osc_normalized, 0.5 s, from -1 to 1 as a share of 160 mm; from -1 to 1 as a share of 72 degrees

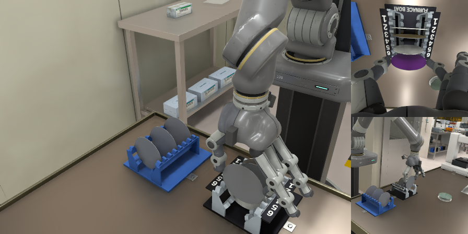R 588 84 137, -1 0 -100, 3 100 0, 93, tips 0 -61 176, 30 118 163, 0 55 178, -30 118 163. Camera 1040 309 605, -63 -56 -54, -64 77 -6

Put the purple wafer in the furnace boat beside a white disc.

[0.001, 0.001, -0.156, 0.000, 0.000, 0.000, -0.02, 0.000, 0.000, 0.000, 0.000, 0.000, 0.000, 0.000, 0.000, 0.000, 0.000, 0.000, 0.000]
